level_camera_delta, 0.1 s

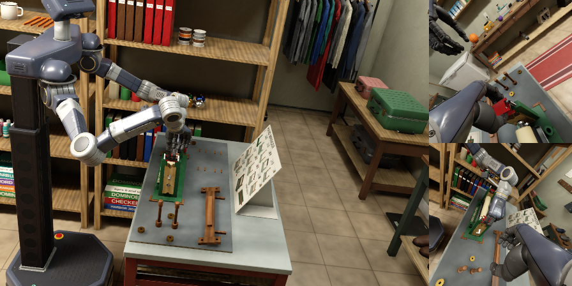R -48 756 1361, -2 100 0, 31 0 95, 42, tips 15 18 124, 21 75 125, 3 76 125, -12 76 122, -27 78 109. L -55 893 1547, 3 100 -2, -8 2 100, 14, tips 15 -32 123, 24 -62 124, 6 -62 124, -10 -42 56, -22 -42 51. Base. Camera 1114, 7 46 89, 99 -14 0

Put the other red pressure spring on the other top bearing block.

R500500500t500501500i500499500m500500500l500500500 L500504500500500500486t502484495i498507498m500508497r500500500l501501501 B500500500
